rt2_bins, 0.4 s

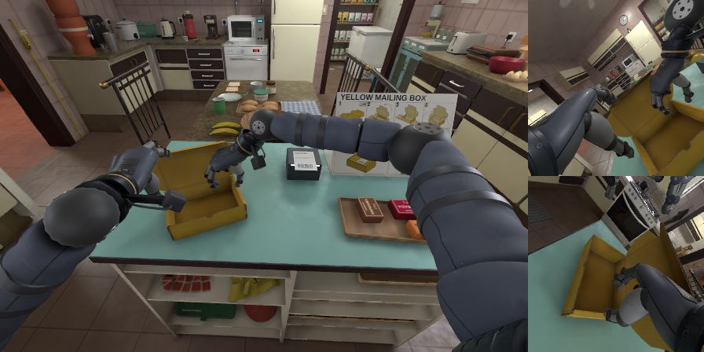R 619 -77 105, 14 0 -99, 26 97 4, 47, tips 15 17 124, 24 80 126, 6 77 125, -10 40 66, -21 39 60. L 558 70 220, 56 -12 -82, -79 21 -57, 96, tips 15 9 124, 24 -102 125, 7 -103 125, -10 -40 66, -22 -39 59. Base. Head -19 40. Camera 130 -27 535, 73 -25 -64, -32 -95 0

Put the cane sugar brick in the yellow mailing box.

0 105 62 142 134 132 75 133 128 128 128 128 127 127 128 128 128 128 128 128 128 128 128 124 176 91 158 193 128 2 128 128 128 128 128 128 128 128 128 128 128 128 128 128 128 128 128 128 128 128
